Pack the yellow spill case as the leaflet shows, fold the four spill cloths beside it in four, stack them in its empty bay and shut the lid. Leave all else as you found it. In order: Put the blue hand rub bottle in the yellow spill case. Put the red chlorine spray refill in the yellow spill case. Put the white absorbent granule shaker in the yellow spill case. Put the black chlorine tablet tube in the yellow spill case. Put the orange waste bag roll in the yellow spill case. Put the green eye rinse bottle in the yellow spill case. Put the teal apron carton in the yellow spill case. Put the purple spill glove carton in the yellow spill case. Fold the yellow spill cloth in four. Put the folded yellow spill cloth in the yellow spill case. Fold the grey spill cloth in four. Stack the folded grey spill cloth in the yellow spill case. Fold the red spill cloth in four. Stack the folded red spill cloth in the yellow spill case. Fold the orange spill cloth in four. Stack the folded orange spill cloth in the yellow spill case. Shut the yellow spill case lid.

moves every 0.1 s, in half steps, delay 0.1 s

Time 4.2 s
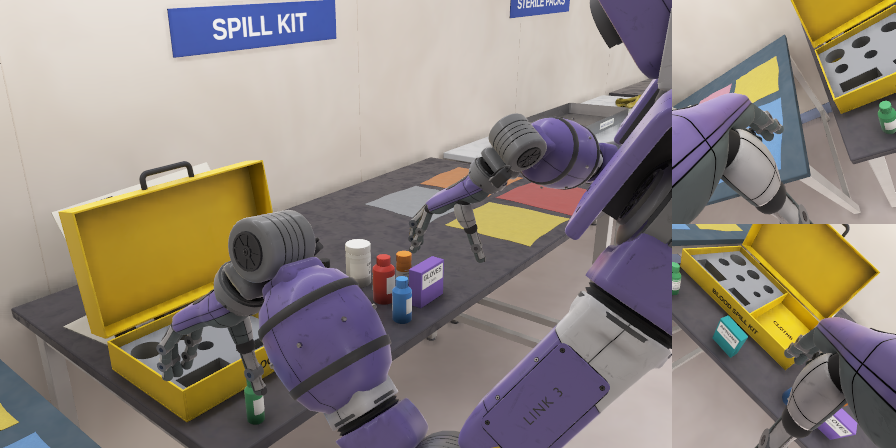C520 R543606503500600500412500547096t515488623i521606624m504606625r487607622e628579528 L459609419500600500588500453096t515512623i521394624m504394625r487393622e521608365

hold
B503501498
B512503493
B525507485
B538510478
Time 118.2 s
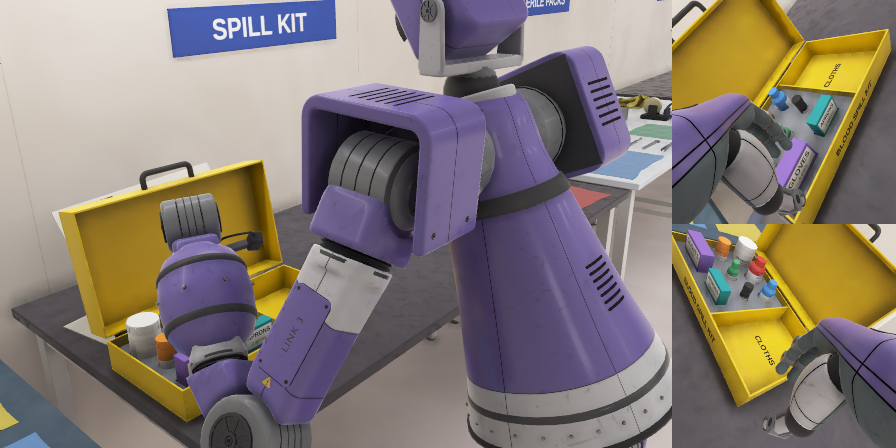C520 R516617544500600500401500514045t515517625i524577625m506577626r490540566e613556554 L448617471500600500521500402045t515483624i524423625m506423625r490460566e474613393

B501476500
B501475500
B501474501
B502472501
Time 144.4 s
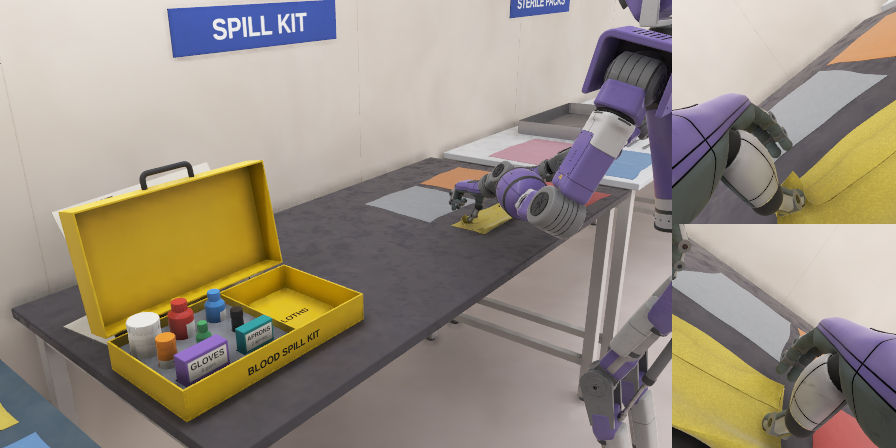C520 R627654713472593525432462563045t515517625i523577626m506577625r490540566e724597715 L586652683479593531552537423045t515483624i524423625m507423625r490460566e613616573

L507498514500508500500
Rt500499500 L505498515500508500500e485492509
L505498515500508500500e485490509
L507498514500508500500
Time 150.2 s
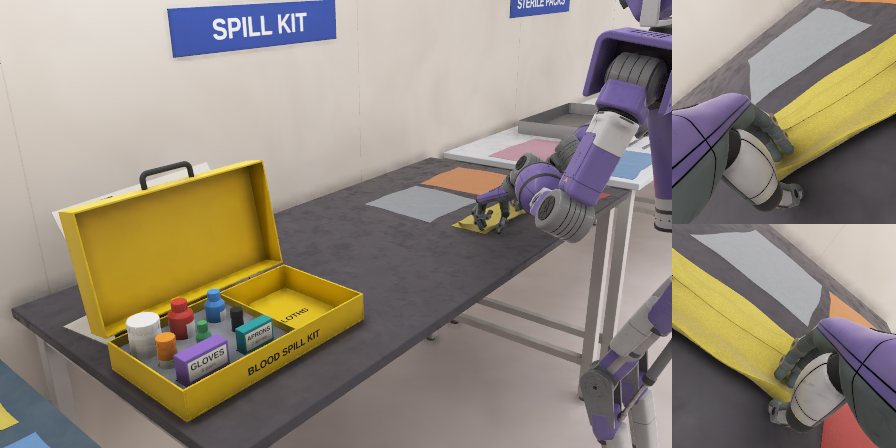C520 R635658699496600505426493567018t516534622i523567625m506566624r490540564e722596715 L601657663495600505573507432034t515478624i524429625m506429625r490460566e617616568

Rt499488503i501503501m500504502r500500503 L499502498t501487498i499505499m500506498r500500497
Lt502481495i499508498m499508497
R500502500t499489503i501503501m500503502 Lt501487497m500506499r500500497
Rt500495502 Lt501491498i500506499m500505499r500500497
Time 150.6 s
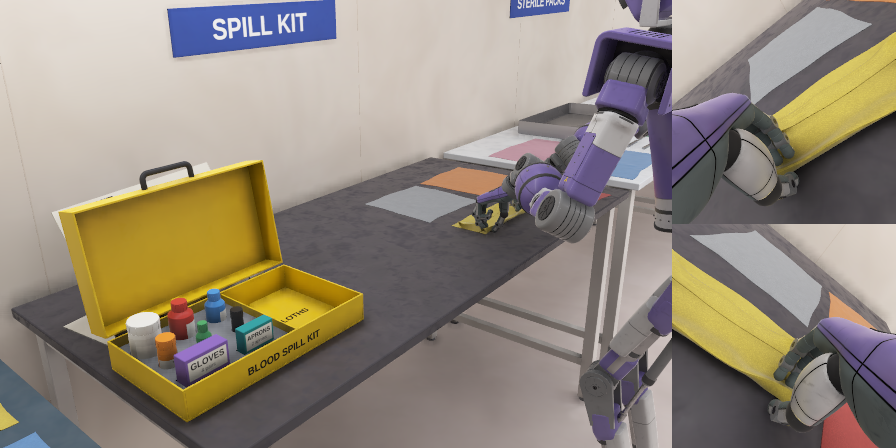C520 R635657699495600505426493567024t515529623i523568625m506568625r490540566e722596715 L601657663495600505573507432011t516462621i523436624m506437623r490460563e617616568

Rt500499501i500499500m500498500 L501502502t499511504i501497502m500497503r500500503
Rt500501500 Lt499508503i501496502m500498502
Rt501507499i500497500m500496499r500500498 L500502500t500498500i500501500m500503500r500499501
R501504502t501514496i499494498m500493497r500500497 L500504500t499506501i500499500m500498501r500500501
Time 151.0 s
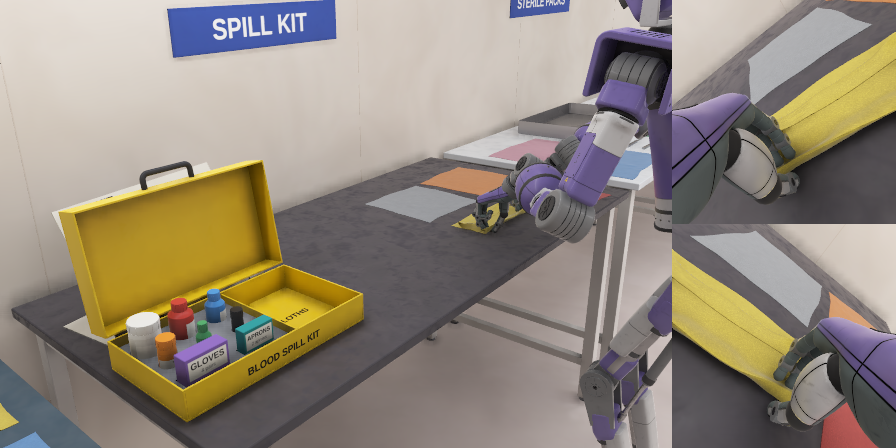C520 R635657699496600505426493567022t515530624i524567625m506566625r490540566e722596715 L601658663495600505573507432015t516466623i524435625m506437625r490460565e617616568

R501502502t501515495i499493498m500493497r500500497 Lt499505501i500501500m500499501
Rt502518493i499491497m500491496r500500497 Lt499506502
R500500500t501511496i499494499m500494498r500500497 Lt499505502
R500502500t501507498r500500497 Lt500505502
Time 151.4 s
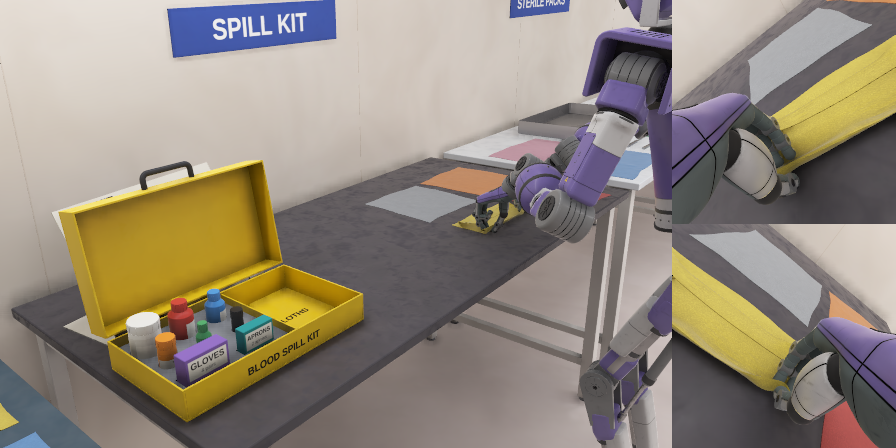C520 R635657699496600505426493567000t517545619i523559623m506557622r490540562e722596715 L601657663495600506573508432014t515466623i523437625m506438625r490460566e617616568

Rt500505499m499497500r500501497 L499504498t499506502
R500504500t500502500i500497500m500498501r500501497 Lt499507502
Rt499499501i501499500m500500501r500501497 L501504497t499507501
Rt499497502i501500501r500501498 L501504497t499507501
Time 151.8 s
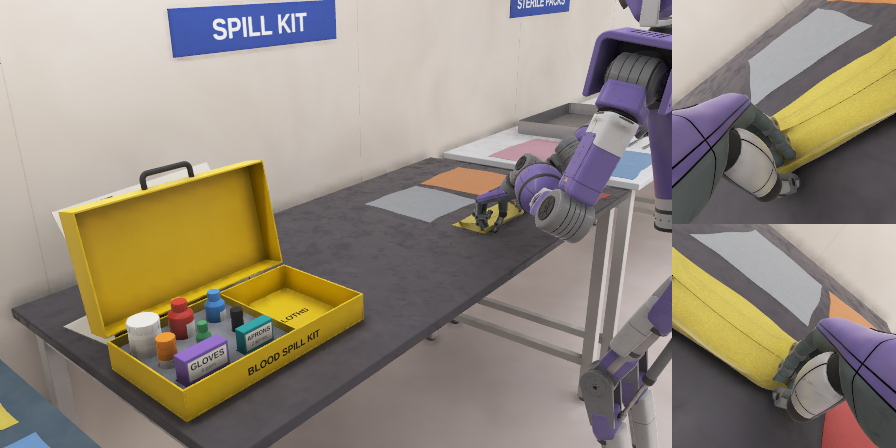C520 R635658699495600506427493567000t517544621i522559624m506556623r490541558e722596715 L601657663495600506573508432015t515467624i523437625m506437625r490460566e617616568

Rt499496502m500501501r500501499 Lt499507501
Rt499496501i500501501m500502501r500501501 L500502500
Rt499497501m500501501r500500502 Lt500501500i500502500m500502500
Rt499496501m500502501r500499503 Lt500496499i500501500m500502499
R500502500t500494501i501502501m500503501r500498506 Lt501489497i500503499m500504498r500499498
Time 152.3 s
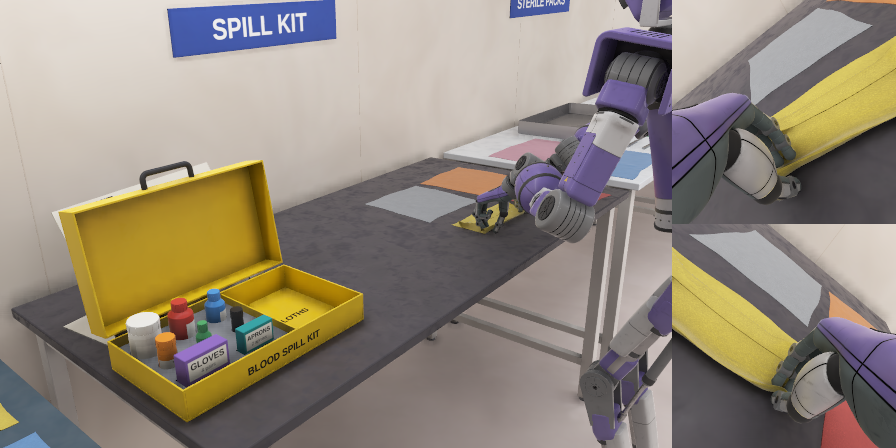C520 R635658699495600506427493567003t516540623i523558624m506557624r490543558e722596715 L601657663495600505573507432018t515470625i523437625m506437625r490460566e617616568

Rt500493502i501502501r500498507 Lt502483495i499506498m500507497r500500497
R500502500t500496502i501500501m500501501r500499506 L500502500t502485495i499506498r500500497
Rt500500501i500501500r500500503 Lt502483493i499508497m499508497r500500497
Rt500506498i499497499m500497499r500500499 Lt502481491i499509497m499509496r500500497
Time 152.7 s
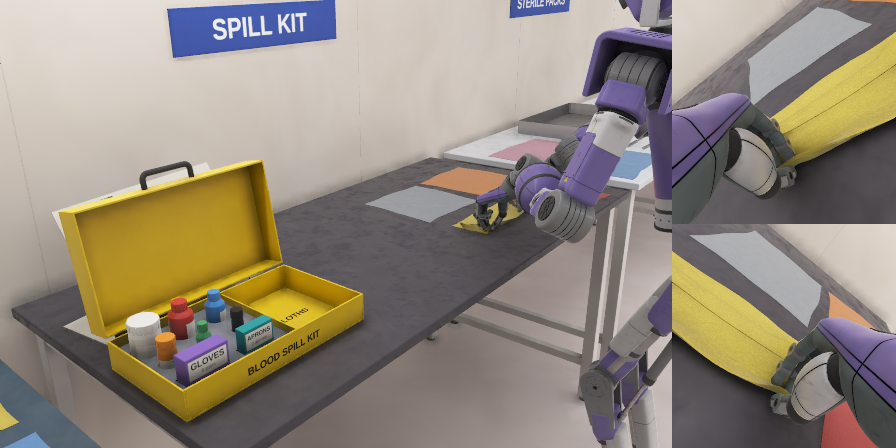C520 R635657700495600506427493567007t515537624i524559625m506559625r490540565e722596715 L601658663495600505573507432000t516458621i523442624m506443623r490460563e617616568

Rt500497501i500499500m500500501r500500501 L500502500t502482492r500500497
R500502500t500495501r500500501 L500504500t502484493m500508497r500499497
Rt499493502r500500501 L500504500t502486494i499508497r500499497
L500504500t501489496i499507498m500506498
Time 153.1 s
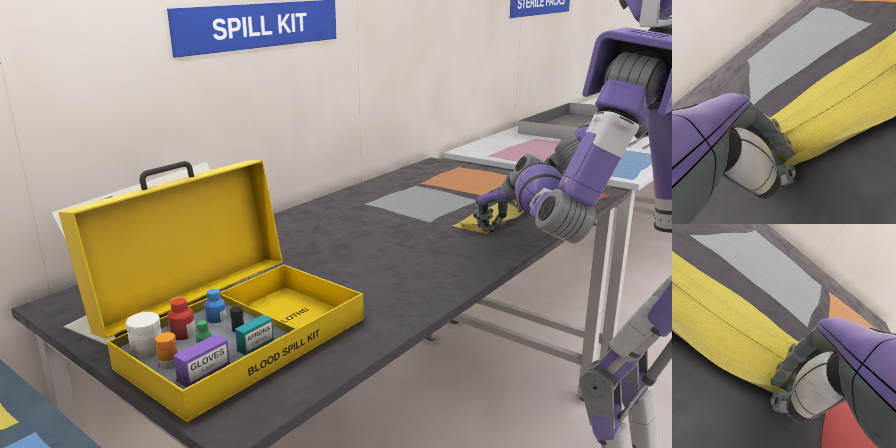C520 R635657699495600506427493567005t515538624i524558625m506558625r490540566e722596715 L601658663495600506573507432000t516457621i523442624m506443623r490459559e617616568

Rt499495501 Lt501491497i499505499m500505499r500499498
Rt500499501i500498500m500499500 Lt501489496i499506498m500506498
Rt500503499m500498499r500500499 Lt501484493i498509497m499508496r500499499
Rt501510497i499496499m500495498r500500497 L500504500t502481491i498510496m499510495
R500502500t502519493i498492497m500491496 L500502500t502479490i498512496m499511495
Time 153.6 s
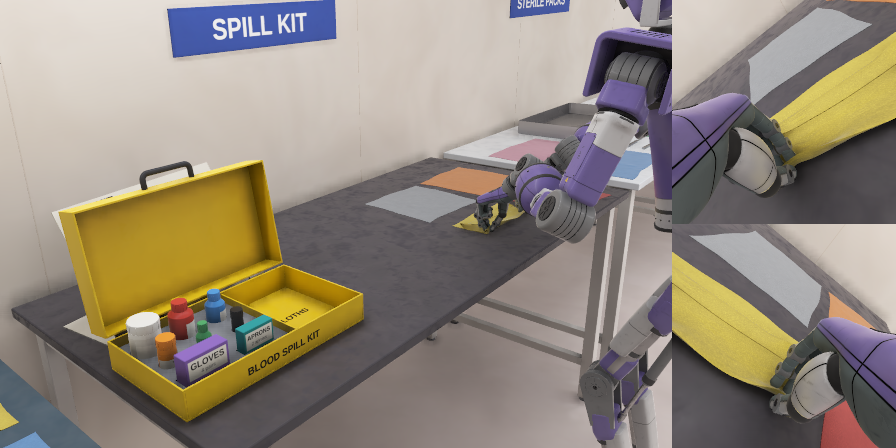C520 R635657699495600505427493567006t515537624i524557625m506557625r490540566e722596715 L601658663495600506573508432000t516457622i523442624m506444624r490458556e617616568

Rt503525488i497488494m499488494r500500497 Lr500499500
Rt503524489i498488495r500500497 Lt503478490
Rt503523489r500500497 Li498512495m500511495
R500502500r500500497 Lt503477489
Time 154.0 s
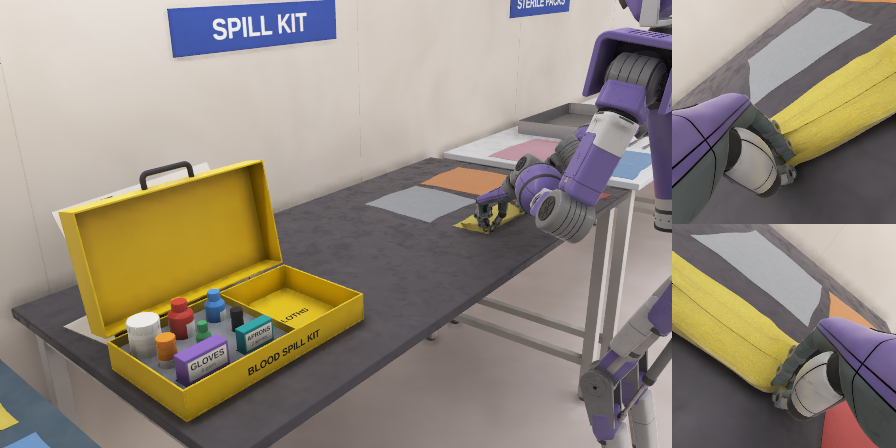C520 R635657699496600505427493567000t516543622i523555624m505553623r490540562e722596715 L601658663495600506573508432000t516457622i523443625m506445624r490457556e617617568

Ri498488495m500489495r500501497 L500504500i498513495m499512494
R500504500t503523489r500501497
hold
Ri497488495r500501498
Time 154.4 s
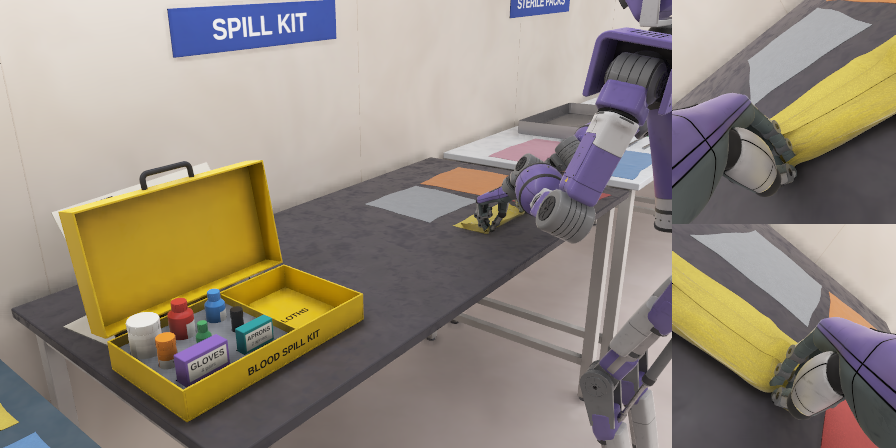C520 R635658699495600506427493567000t516543623i524555624m506553624r490541558e722596715 L601658663495600506573508432000t516457622i523443625m506445624r490457556e617616568

hold
R500502500r500501499
Ri497487495r500501499
hold
Rt502524488m499489494
hold
Rm500489494
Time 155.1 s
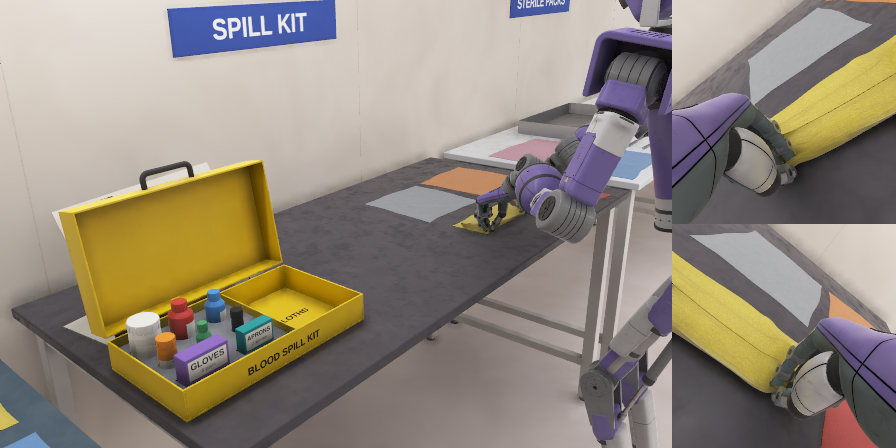C520 R635657699495600506427493567000t516543623i524554625m505553624r490543556e722596715 L601658663495600506573508432000t516457622i523443625m506445624r490457556e617617568

L499500498
R499492503 L498492501
R497482504 L496482502
R494472505 L494472505
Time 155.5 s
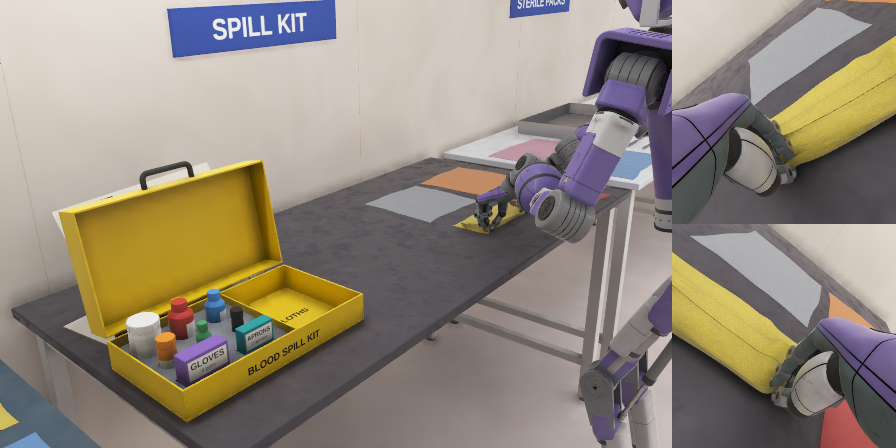C520 R635656700496600505426493567000t516543623i524554625m507552624r490543556e722596715 L601657663495600505573507432000t516457622i523443625m506445624r490457556e617616568

R492468506 L492468506
R489462510 L491462509
R488458512 L490458511
R484452517498500501500 L484452514
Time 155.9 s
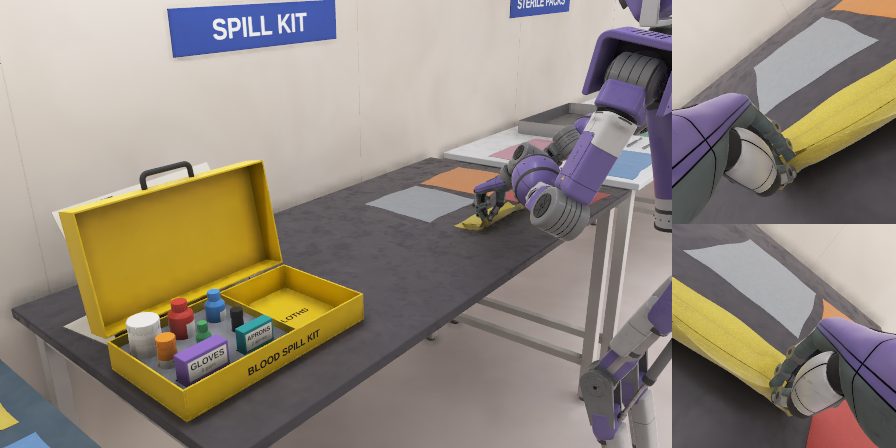C520 R633649701496600505426493567000t517543623i524554625m507552624r490543556e721594717 L599649665495600505573507432000t516457622i523443625m506445624r490457556e615616570

R482450517e486476518 L483450515497500499500
R480448518e484474517 L480448518
R480448518e484476514 L480448518
R480448518e484478512 L480448518
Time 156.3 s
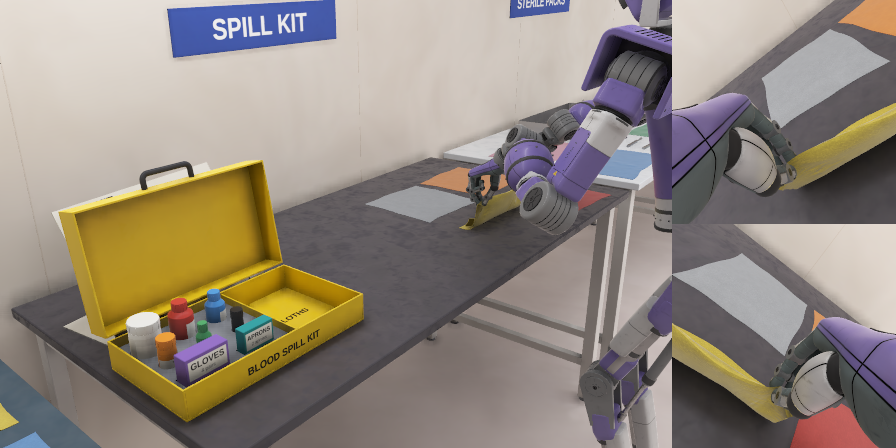C520 R630639705495600505427493568000t517543623i524554625m507552624r490543556e718590720 L595639668495600504573507432000t516457622i523443625m506445624r490457556e611614576

R481448516e484478512 L482448517
R480448518e484478512 L480448518
R480448518e484478512 L480448518
R482454517e485480509 L484454517
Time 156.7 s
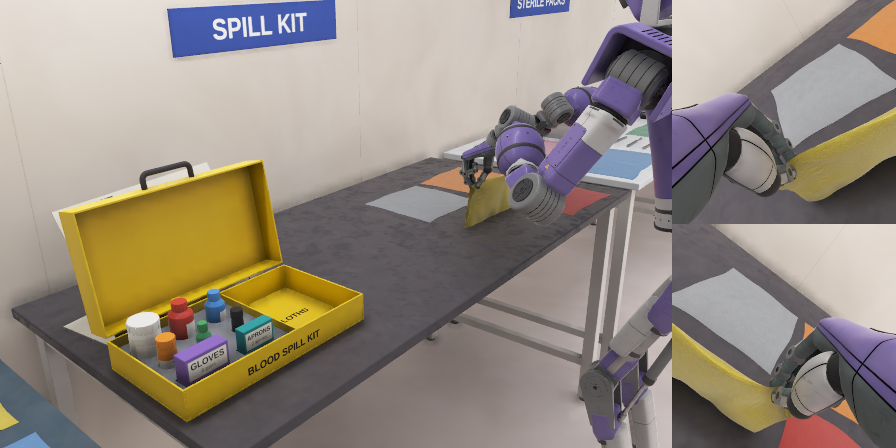C520 R625627709495600505427493568000t517543623i524554625m507552624r490543556e715585723 L591627672495600504573506432000t516457622i523443625m506445624r490457556e606611583

R484458514e486482509 L484458514
R489470510 L489470510
R492482506 L494482507
R497490504 L495490504
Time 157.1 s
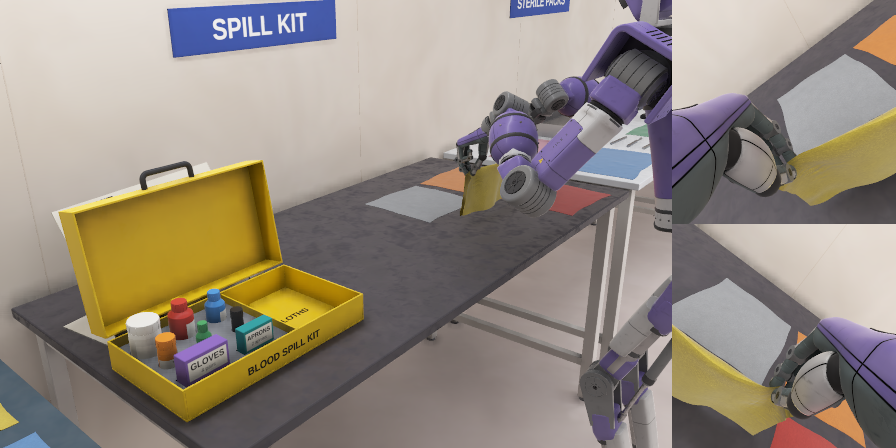C520 R622620711495600505427493568000t517543623i524554625m507552624r490543556e712581725 L588620675495600504573506432000t516457622i523443625m506445624r490457556e603609589

hold
hold
hold
hold
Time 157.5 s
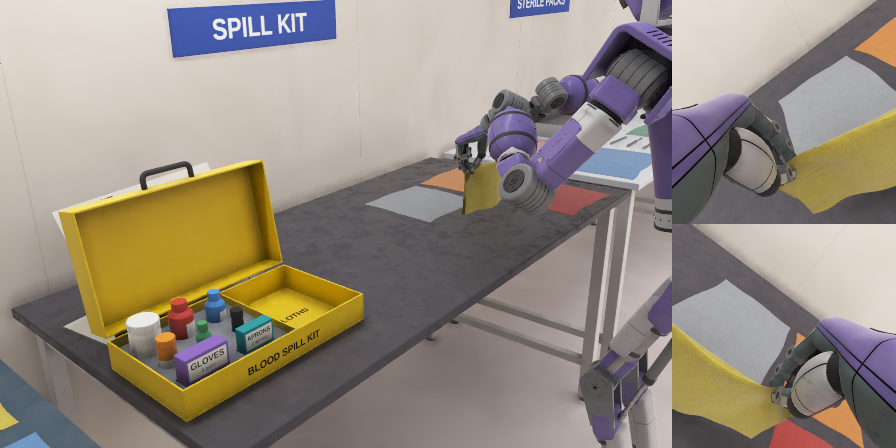C520 R622619712495600505427493568000t517543623i524554625m507552624r490543556e711581725 L588619675495600504573506432000t516457622i523443625m506445624r490457556e602608590

hold
hold
hold
hold
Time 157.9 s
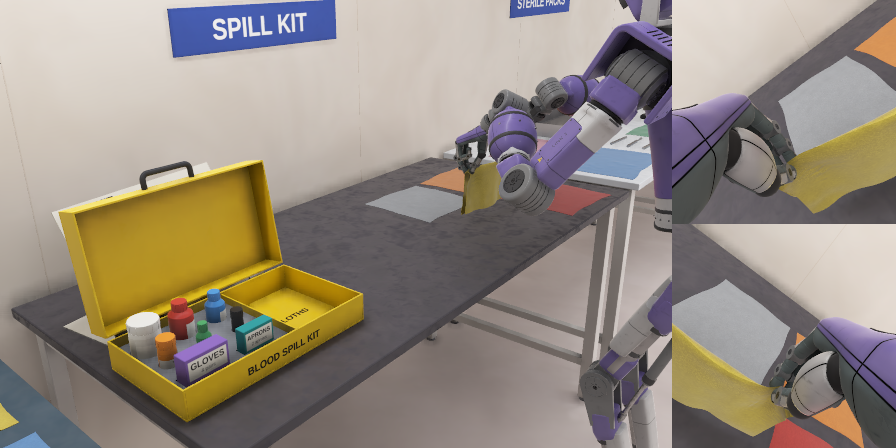C520 R622619712495600505427493568000t517543623i524554625m507552624r490543556e711581725 L588619675495600504573506432000t516457622i523443625m506445624r490457556e602608590

hold
hold
hold
hold
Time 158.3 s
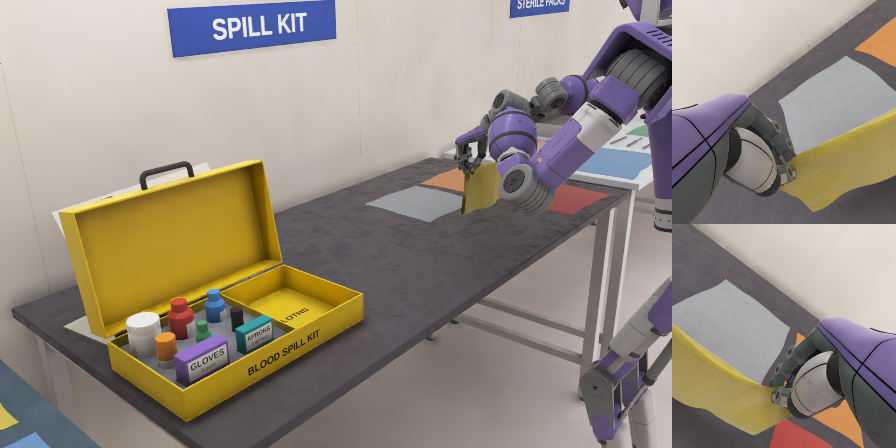C520 R622619712495600505427493568000t517543623i524554625m507552624r490543556e711581725 L588619675495600504573506432000t516457622i523443625m506445624r490457556e602608590

hold
hold
hold
hold
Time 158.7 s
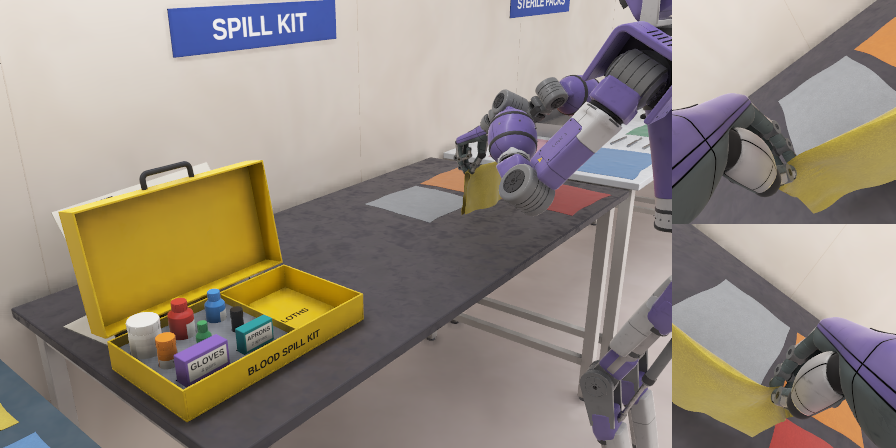C520 R622619712495600505427493568000t517543623i524554625m507552624r490543556e711581725 L588619675495600504573506432000t516457622i523443625m506445624r490457556e602608590

hold
hold
hold
R502512499 L503512496
R505526496499500503500 L506526493
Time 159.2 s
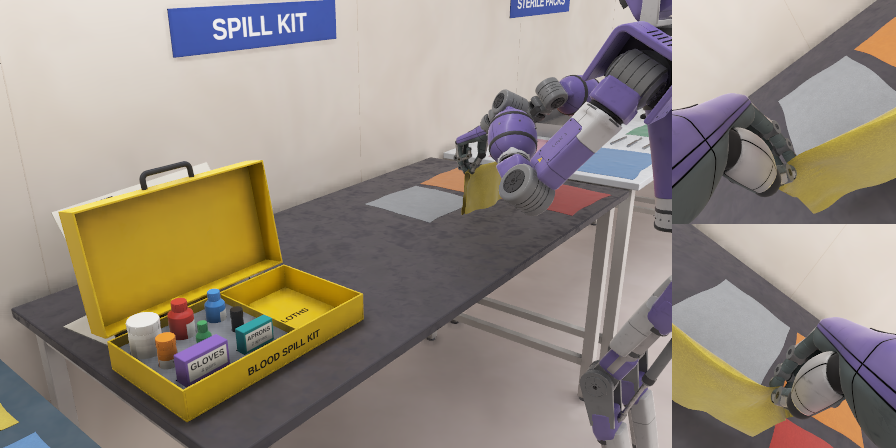C520 R622619712495600505427493568000t517543623i524554625m507552624r490543556e711581725 L588619675495600504573506432000t516457622i523443625m506445624r490457556e602608590

R508540494 L508538489
R511544490501500502500 L512542488501500502500
R516546486504500503500 L517544485504500505500e514514465
R520542482504500505500 L520542482505500506500e516512459
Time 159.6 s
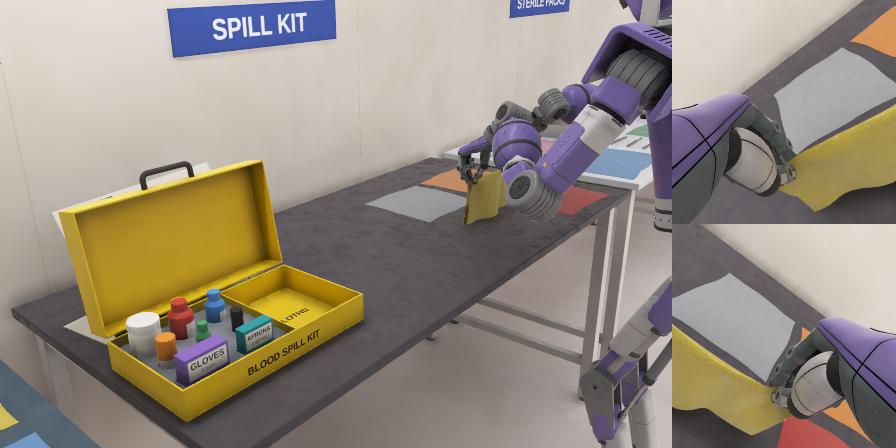C520 R624627710494600505427492568000t517543623i524554625m507552624r490543556e714584723 L590627673495600505573507432000t516457622i523443625m506445624r490457556e605610585

R524536480506502508500 L523536478505500506500
R526532479509502509500 L525532477508500507500
R527534474509500509500 L526534475509500509500
R527532474509498509500e524516489 L526532475509500509500
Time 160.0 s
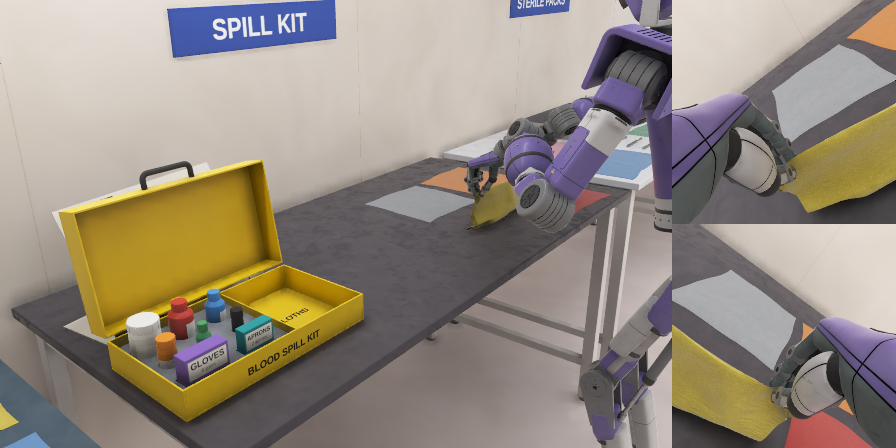C520 R629635706488599510428485568000t517543623i524554625m507552624r490543556e719589721 L595635668489599510573515433000t516457622i523443625m506445624r490457556e609613577

R526530476508500507500 L526530476509500509500
R526532476508500507500 L528532476509500509500
R526532476509500509500 L526532475509500509500
R527532474509500509500 L526532475507500510500
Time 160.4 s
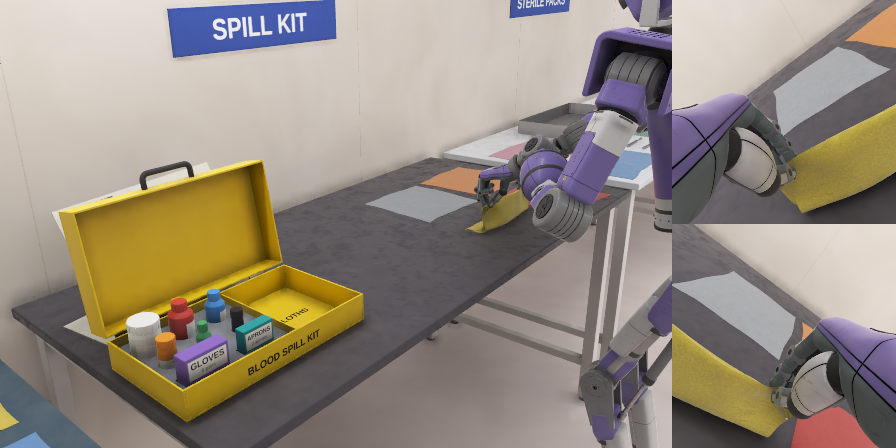C520 R634641701482597516429476566000t517543623i524554625m507552624r490543556e724593718 L600641663483597516571524434000t516457622i523443625m506445624r490457556e615615567

R526530476509500509500 L526530476507500510500
R525528477507500510500 L526528479509500509500e523498465
R525528477506500508500t502525488 L525528477508500507500
R525528477508500507500 L525528477508500507500
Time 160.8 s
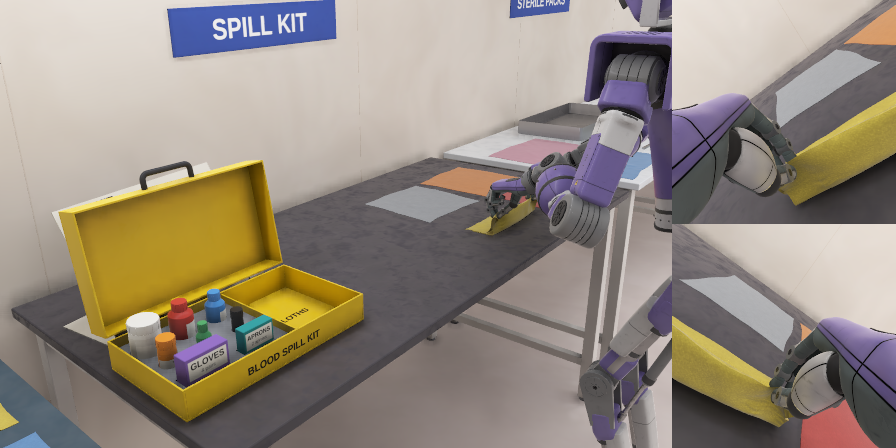C520 R639647696475595521431467564000t517543623i524554625m507552624r490543556e729597714 L605647659476595522569533436000t516457622i523443625m506445624r490457556e621616558

R525530477508500507500m498489494 L525530477508500507500
R525528477509500509500i497487494 L523528478509500509500
R523524478506500508500e511512486 L523524478506500508500
R522518481504500505500 L522518481504500505500
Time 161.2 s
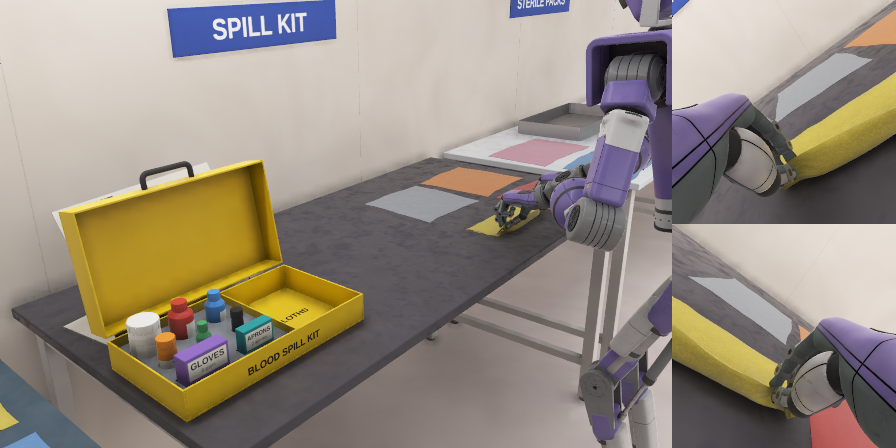C520 R644653691470592527433460562000t516543623i524554625m505552624r490543556e733601709 L610653654471592527567540438000t516457623i523443625m506445624r490457556e627615551

R517512485 L518512483
R514508487 L514508487501500502500
R507504492500500500500 L507504492
hold
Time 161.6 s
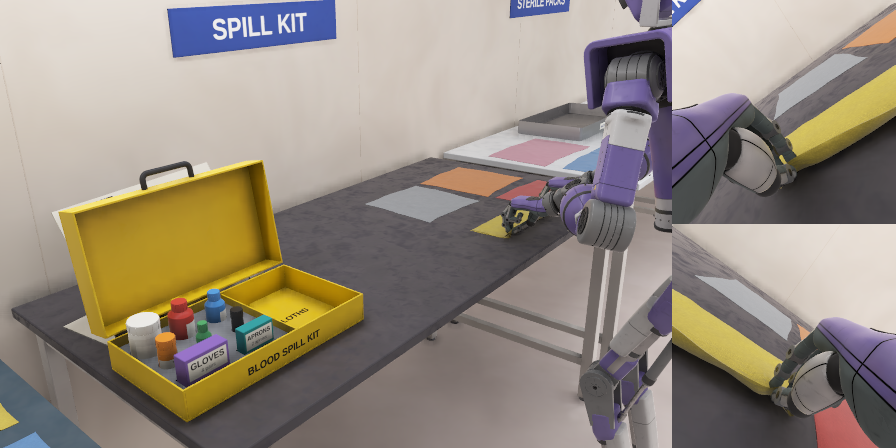C520 R648655688469591528433458562000t516543623i524554625m504552624r490543556e735602707 L614655651469591529566542438000t516457623i523443625m506445624r490457556e630615548

hold
hold
R501496502t502522489i497488495m501491495r500500501 L500496500t502479490i498511495m500510495r500501500
R502494499t500511495i498494498m501497498r500499504 L502494499t501490496i499506498m500504498r500502504
R502492499t499493500i499506500m501508501r500497507 L502492499t499508501i500495500m500493501r500501506
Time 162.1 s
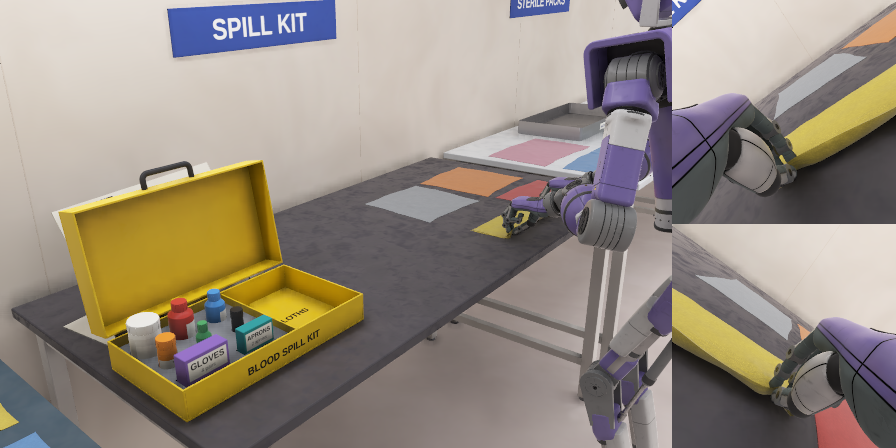C520 R648655688469591528434458562000t516543623i524554625m505552624r490543556e735602707 L614655651469591529566542438000t516458623i523443625m506445624r490457556e630614547

R502494499t498493501i500503500m500506501r500499506 L502494499t499508502i501497501m500495501r500502508
R502492499t498486502i500508501m501511502r500499506 L502492499t499515502i501491501m500490501r500501506
R500492500t499485501i500511501m500512501 L502492499t499514501i500490500m500490500r500501504
R500494500i500510500 Lm500492500
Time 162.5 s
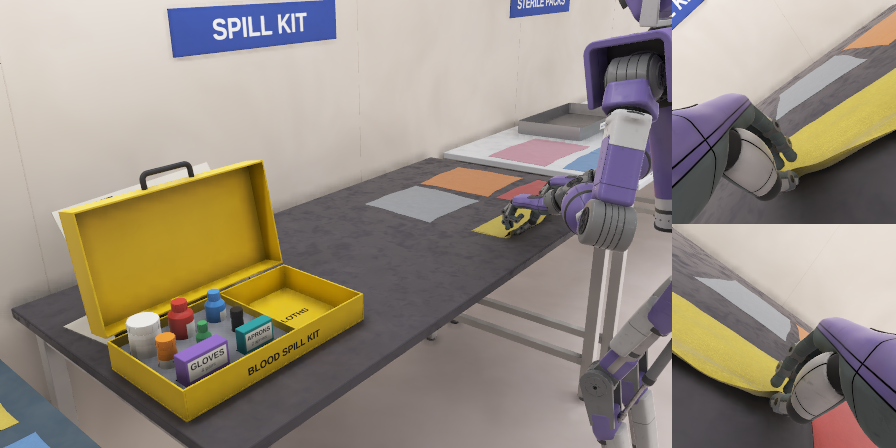C520 R648654688469591528434458562009t515535624i524559625m506559625r490541563e735602707 L614654651469591528566542438013t515466624i524438626m506438625r490460565e630614547

Rr500500501 Lt500504500i500496500
Rm500502500
hold
R500498500t500498500i500503500m500503500 L498498501t500502500i500498500m500498500
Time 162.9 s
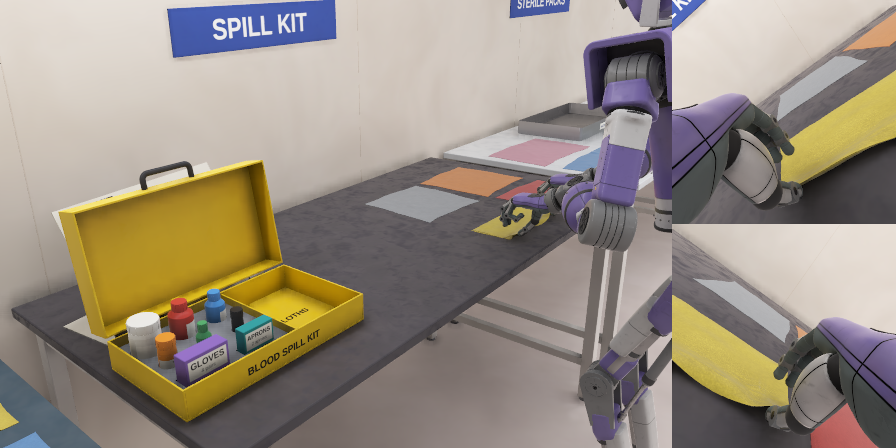C520 R648653688469591528434458562030t515524624i524569625m506569625r490540566e736602708 L614653651469591528566542438031t515476624i524430625m506430625r490460566e630614547

R498492501499498498500t500493500i500507500m500507500 L496492502499502498500t500507500i500493500m500493500
R497484504496496495500 L495482503496506495500e474492501
R497472508494492492500 L493472503492512493500i500496500e460486504
R499462512492490488500 L494464505491516491500e453482504
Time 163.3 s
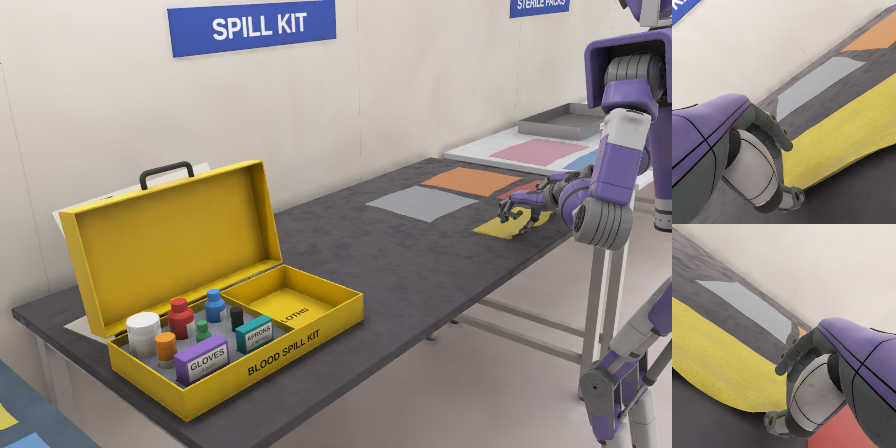C520 R648651688470592526431461561042t515518624i524576625m506576625r490540566e736601709 L614650651472592528565540436043t515482624i524424625m506424625r490460566e628614547

R501458515492486488500 L495464509491518491500
R503456521492484488500 L495466513489520492500
R510454531491480486500 L498476519490526494500
R516454539493478486500 L501484522492530497500
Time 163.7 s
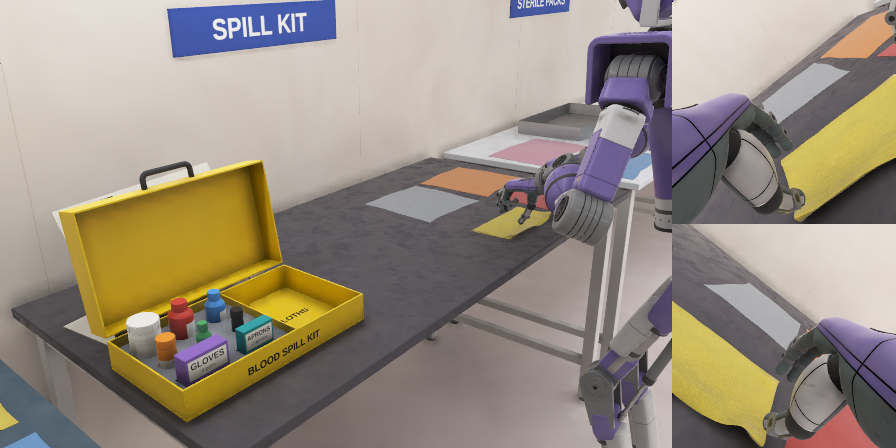C520 R649642692476595518422470555044t515517624i524576625m506576625r490540566e738592715 L613644653481595524558531425044t515483624i524424625m506423625r490460566e618610549

R519454544493474486500 L502490523493532499500
R521456545493474486500 L503494525493534499500
R522454547492474484500 L504496527490534498500
R521456545492474484500 L504494527490534498500
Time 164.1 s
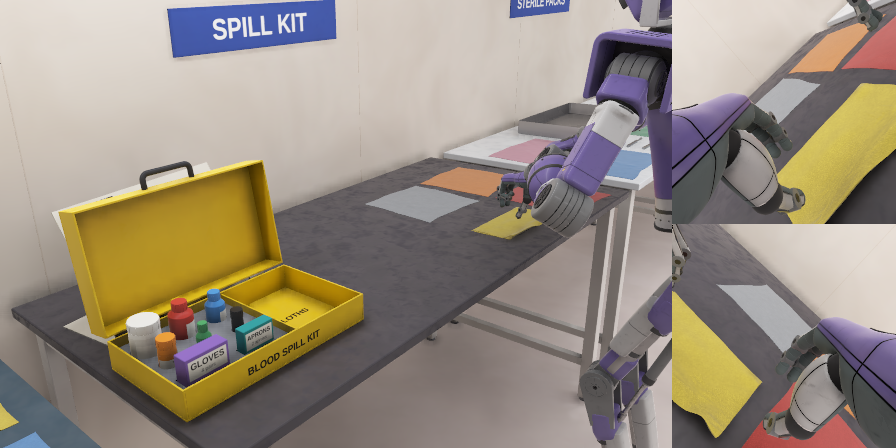C520 R653633700484598510411482541044t515517624i524576625m506576625r490540566e746575721 L614642658487597522538526411044t515483624i524424625m506423625r490460566e609606552

R519458544493474486500 L504494527493534499500
R518460542494476487500 L504494527493534499500
R518464538494480487500 L506494526492532497500
R515470533495482489500 L504494527492532497500
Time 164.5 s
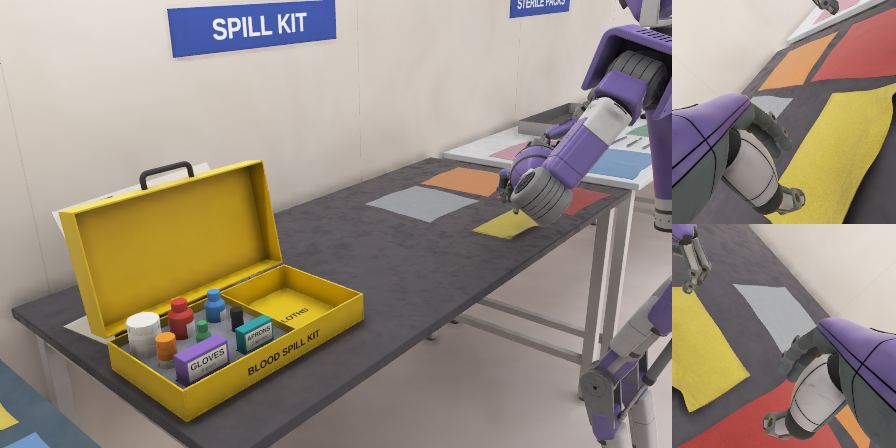C520 R657624709493600504403492525044t515517624i524576625m506576625r490540566e754560722 L615641663493598519516520403044t515483624i524424625m506423625r490460566e600602558

R512476525496486491500 L504494527492534497500
R509482518497488493500 L504494527492534497500
R507486514497492495500 L506494526493534499500e464472541
R504490509499494498500 L506494526493532499500e470472543
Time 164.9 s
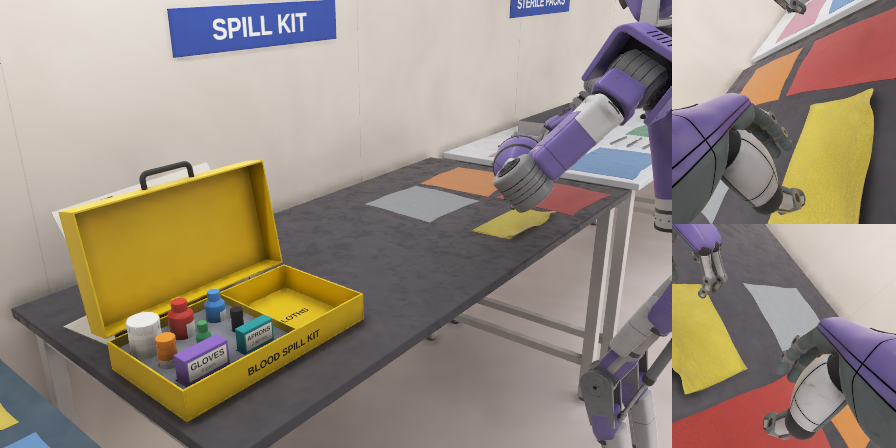C520 R660619714499600500401499515044t515517624i524576625m506576625r490540566e757556721 L616640669498599514492514401044t515483624i524424625m506423625r490460566e593597566

L504494527492532497500
L504494527492532497500
L507498523493530499500
L505502520496528500500
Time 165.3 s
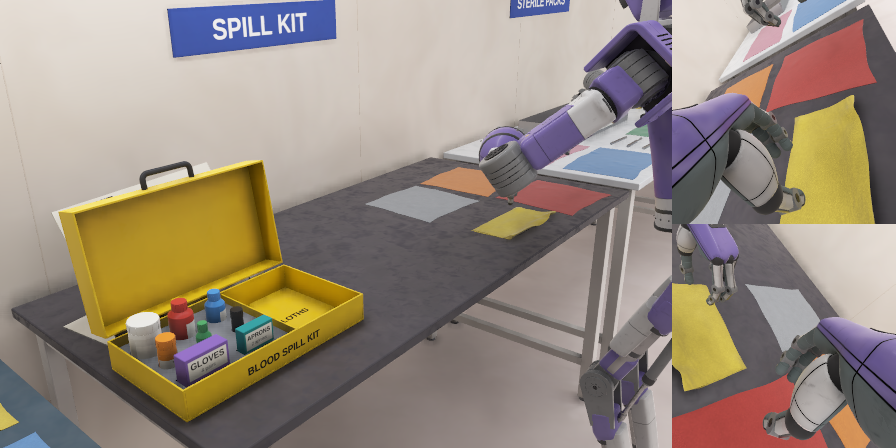C520 R660618715499600500401499513044t515517624i524576625m506576625r490540566e758555720 L617638674502600508469508405044t515483624i524424625m506423625r490460566e587591575

L505508515496526500500
L505514511496522500500
L506518508496522502500
L503520507496522502500
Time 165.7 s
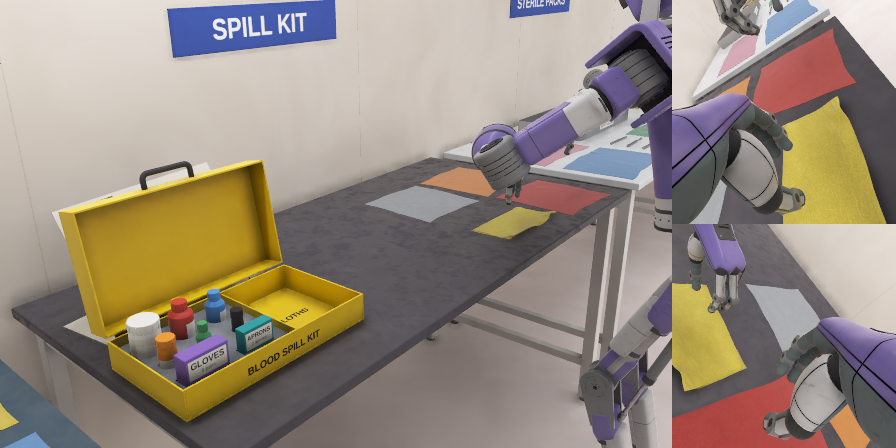C520 R660618715499600500401499513044t515517624i524576625m506576625r490540566e758555720 L618641677503600505453505412044t515483624i524424625m506423625r490460566e586590583

L506520508496524502500
L504518509498522501500
L503516507499520503500
L503516505499516503500
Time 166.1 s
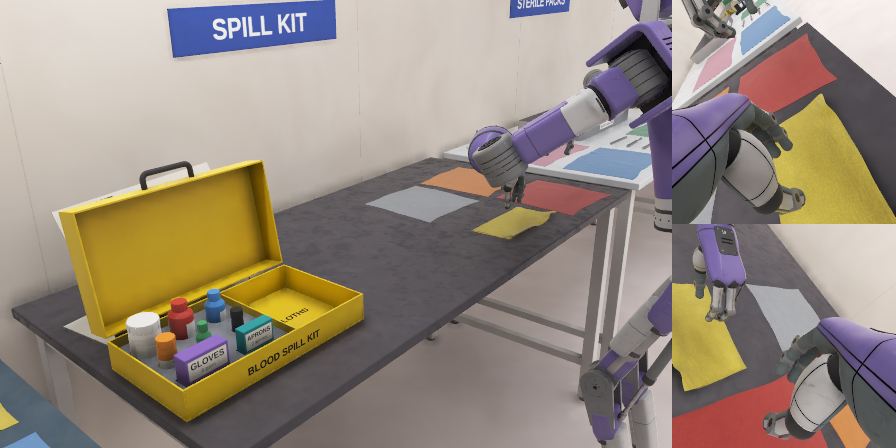C520 R660618715499600500401499513044t515517624i524576625m506576625r490540566e758555720 L619645679502600503439503421044t515483624i524424625m506423625r490460566e586590588

L504510505498512501500
L503506501498508501500
L500504500
hold
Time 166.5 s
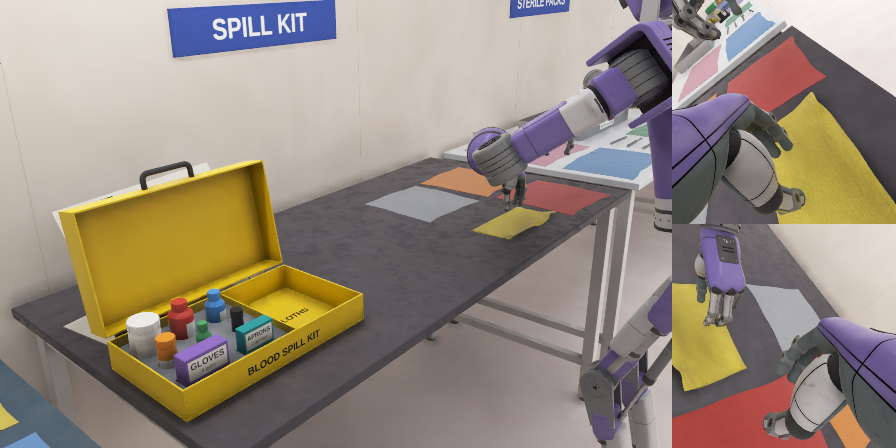C520 R660618715499600500401499513044t515517624i524576625m506576625r490540566e758555720 L620647679501600501432502426044t515483624i524424625m506423625r490460566e587590591

L501500502
hold
hold
hold
L503508496
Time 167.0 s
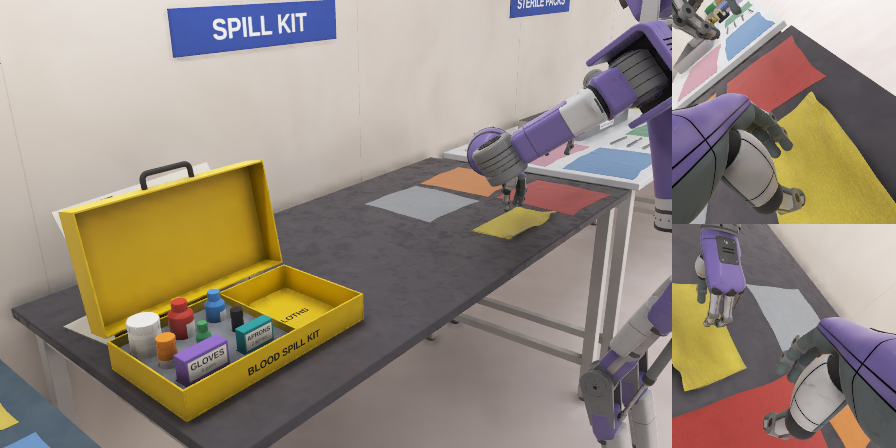C520 R660618715499600500401499513044t515517624i524576625m506576625r490540566e758555720 L620647680501600501432502426044t515483624i524424625m506423625r490460566e587590591

L506516495
L512526492
L512528492
L510528493
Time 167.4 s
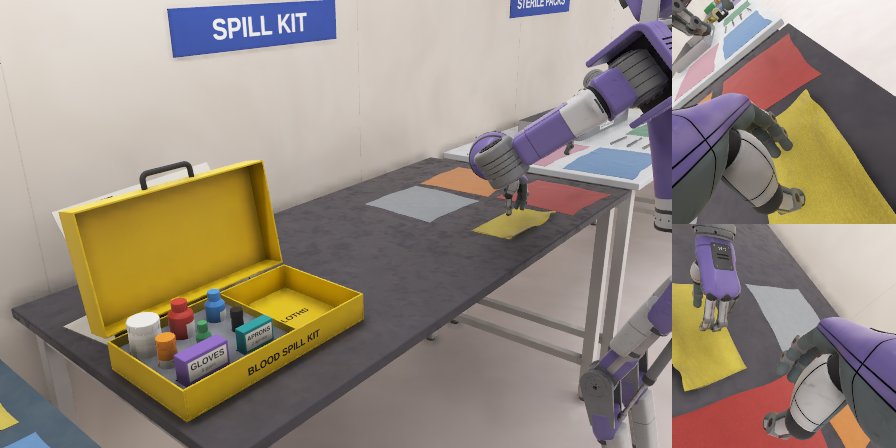C520 R660618715499600500401499513044t515517624i524576625m506576625r490540566e758555720 L622650678501600501432502426044t515483624i524424625m506423625r490460566e587592591

L505524496
L501520497
L500514500
L500508500
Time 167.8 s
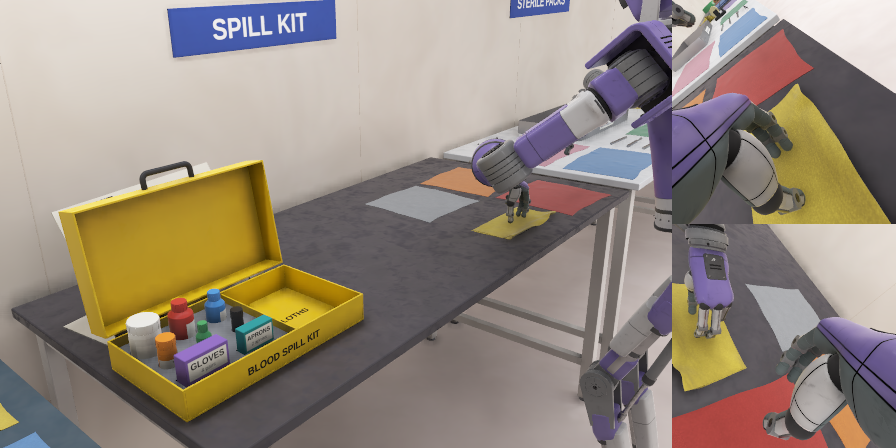C520 R660618715499600500401499513044t515517624i524576625m506576625r490540566e758555720 L622655678501600501432502426044t515483624i524424625m506423625r490460566e589594590

hold
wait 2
L500500500
L500504500
L500508500
